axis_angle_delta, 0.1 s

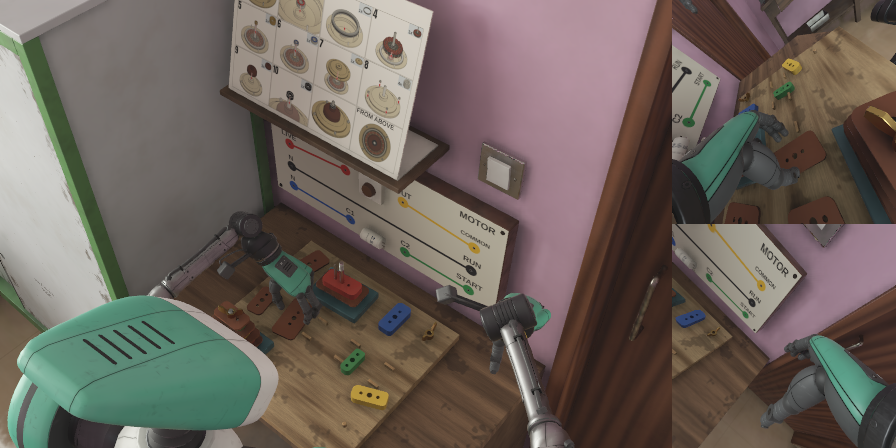R 506 -307 273, 0 0 -100, 100 0 0, 96, tips 15 -12 123, 21 106 124, 4 106 125, -13 107 122, -28 104 102. L 538 149 51, 0 0 -100, 2 100 0, 51, tips 16 -17 125, 23 -85 126, 6 -82 125, -10 -40 65, -21 -39 58. Base. Camera -306 -464 1385, 60 35 -72, 48 -88 -3

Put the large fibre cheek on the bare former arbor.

right position: 0.0 0.0 0.0
left position: 0.0 0.0 0.0; gripper: 6.8; thumb: -0.1 1.1 0.0; index: 0.0 -0.5 0.0; middle: 0.0 -0.7 0.0; ring: 0.0 0.0 0.2; little: 0.0 0.0 0.2
base: 0.0 0.0 0.0
